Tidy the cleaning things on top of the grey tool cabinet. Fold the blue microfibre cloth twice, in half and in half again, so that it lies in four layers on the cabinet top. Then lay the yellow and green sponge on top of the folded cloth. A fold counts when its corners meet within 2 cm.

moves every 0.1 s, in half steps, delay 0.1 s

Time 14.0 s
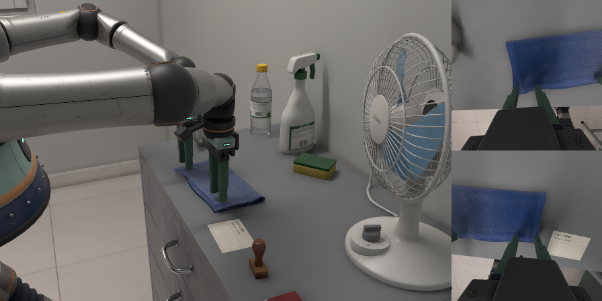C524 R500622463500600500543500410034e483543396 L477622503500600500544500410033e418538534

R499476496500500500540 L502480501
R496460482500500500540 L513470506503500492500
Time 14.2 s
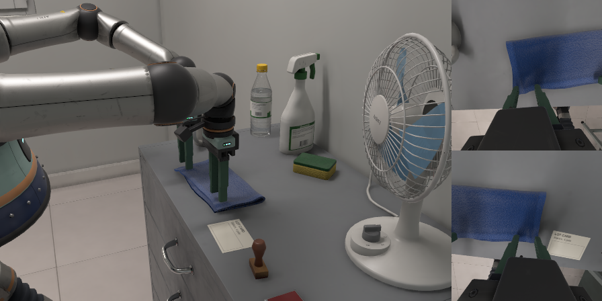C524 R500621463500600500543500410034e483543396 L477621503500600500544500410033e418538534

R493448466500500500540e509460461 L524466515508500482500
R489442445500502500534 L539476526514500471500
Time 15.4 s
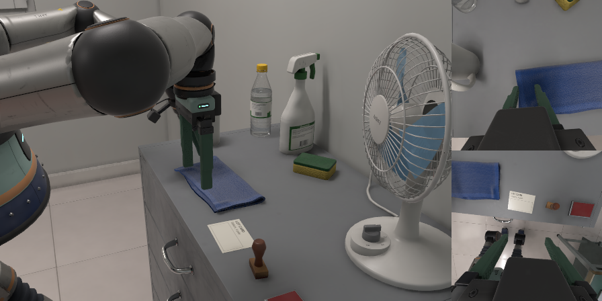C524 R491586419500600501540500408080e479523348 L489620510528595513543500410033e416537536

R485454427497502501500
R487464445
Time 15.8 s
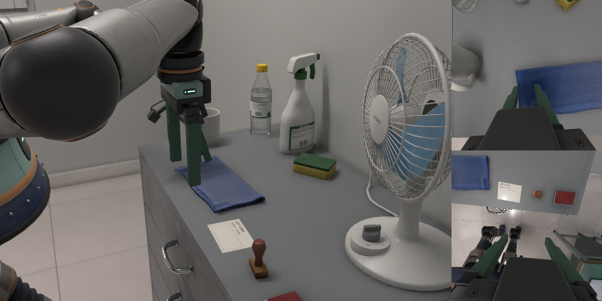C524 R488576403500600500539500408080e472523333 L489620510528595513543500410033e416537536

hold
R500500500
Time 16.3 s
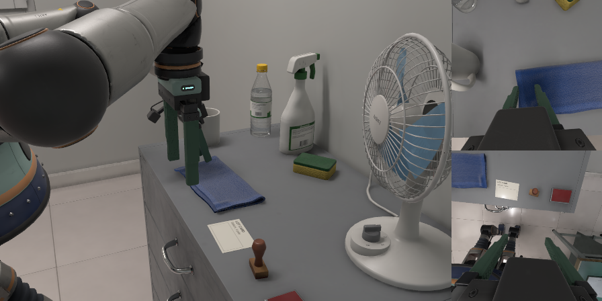C524 R488575401500600500539500408080e470523332 L489620510528595513543500410033e416537536

L501508496
L502510494
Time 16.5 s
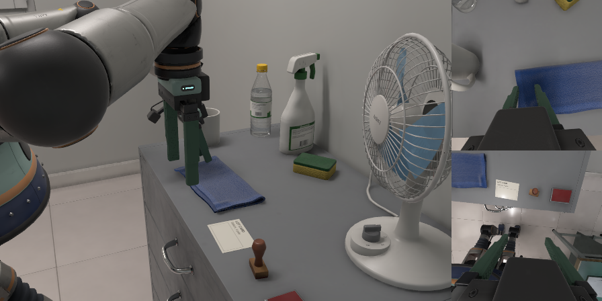C524 R488575401500600500539500408080e470523332 L489621510528595513543500410033e416537536

L502510494
L500510494503500499500
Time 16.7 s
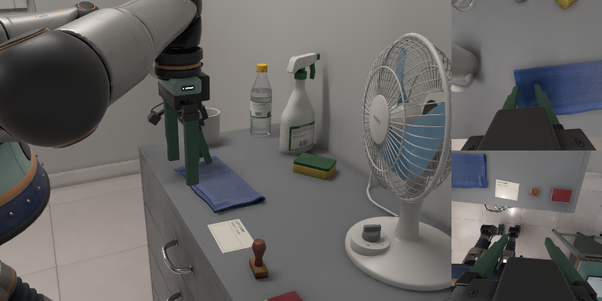C524 R488575401500600500539500408080e470523332 L489622509528595513543500410033e417537535

L500508494
L502508494
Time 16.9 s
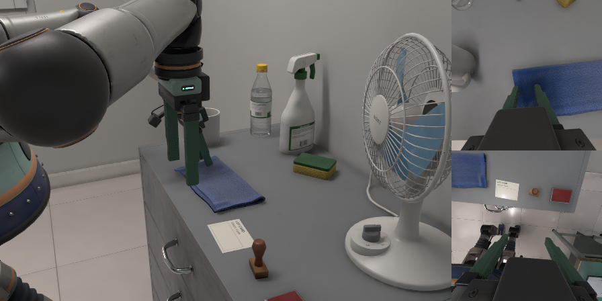C524 R488575401500600500539500408080e470523332 L489623509528595514543500410033e417538535

L503510497
L501512498
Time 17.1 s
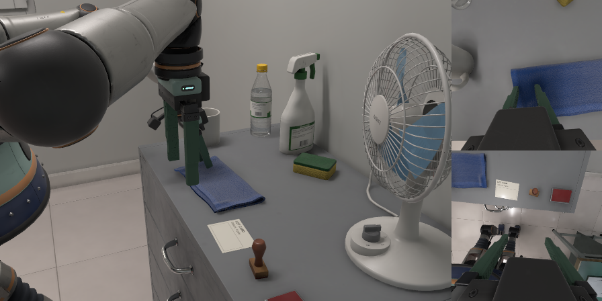C524 R488575401500600500539500408080e470523332 L489624508528595514543500410033e418538534

L500512500
L500512500e503502497
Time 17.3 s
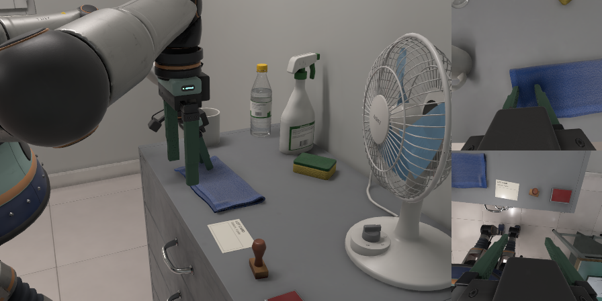C524 R488575401500600500539500408080e470523332 L490625508528595514543500410033e418539534

L500512500500500500497e503502497
L500500500500500500496
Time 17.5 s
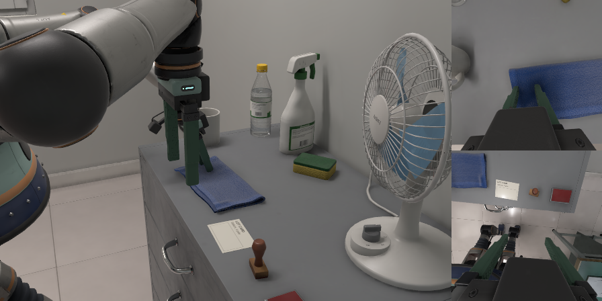C524 R488575401500600500539500408080e470523332 L490626508528595514543500410033e419539534

hold
hold
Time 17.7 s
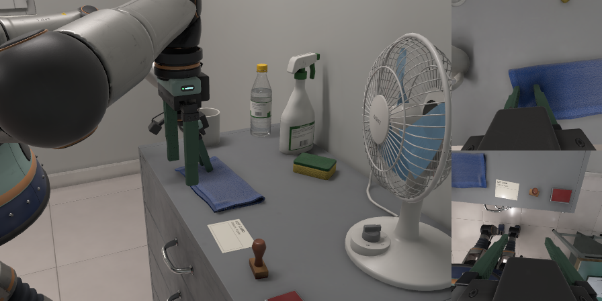C524 R488575401500600500539500408080e470523332 L490626508528595514543500410029e419539534

hold
hold
hold
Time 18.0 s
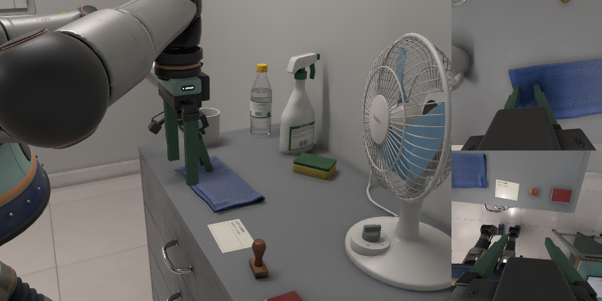C524 R488575401500600500539500408080e470523332 L490626508528595514543500410029e418539534

L499502502500500500503
hold
L500504500500498500495
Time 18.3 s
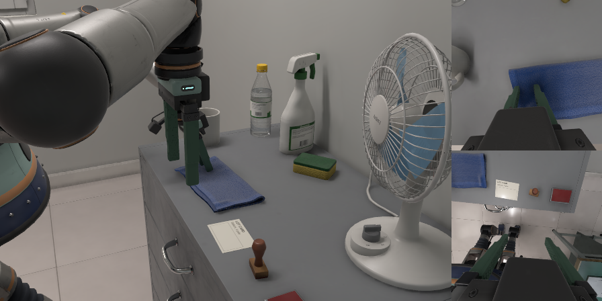C524 R488575401500600500539500408080e470523332 L490626508528595514543500410032e418539534

L501506498
L502506494500500500490
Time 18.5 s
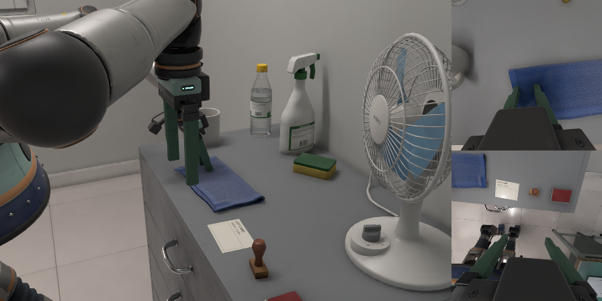C524 R488575401500600500539500408080e470523332 L490626508528595514544500410026e418539534

L503506492499502502492
L503506492499500502490
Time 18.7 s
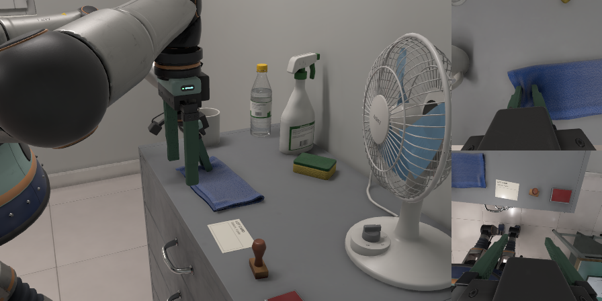C524 R488575401500600500539500408080e470523332 L490626507528595514544500410017e419540534

L503506492
L503506491500500500495
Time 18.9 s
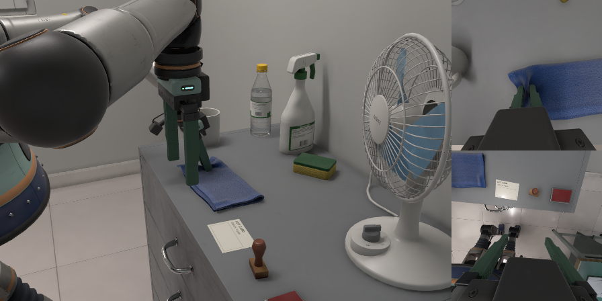C524 R488575401500600500539500408080e470523332 L490626507528595514544500410012e419540533

L504506489
L503506491
